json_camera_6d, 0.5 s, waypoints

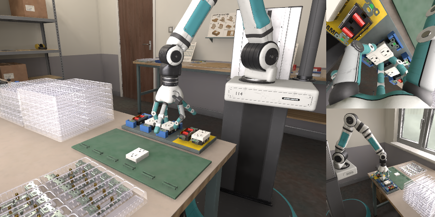R 22 56 827, -2 95 31, -78 -21 59, 43, tips 0 -30 147, 118 -38 124, 18 24 147, -16 24 147, -119 -38 123. Base. Camera 1103, 0 -95 -30
{"arm": {"position": [0.022, 0.056, 0.827], "rotation": [-0.623, 0.230, -0.747, -0.782, -0.209, 0.588], "gripper": 0.043, "thumb": [0.000, -0.030, 0.147], "index": [0.118, -0.038, 0.124], "middle": [0.018, 0.024, 0.147], "ring": [-0.016, 0.024, 0.147], "little": [-0.119, -0.038, 0.123]}, "base": [0.000, 0.000, 0.000]}

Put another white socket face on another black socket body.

{"arm": {"position": [0.022, 0.056, 0.827], "rotation": [-0.623, 0.230, -0.747, -0.782, -0.210, 0.587], "gripper": 0.056, "thumb": [0.000, -0.040, 0.144], "index": [0.119, -0.039, 0.123], "middle": [0.022, 0.029, 0.146], "ring": [-0.021, 0.030, 0.146], "little": [-0.120, -0.038, 0.122]}, "base": [0.000, 0.000, 0.000]}
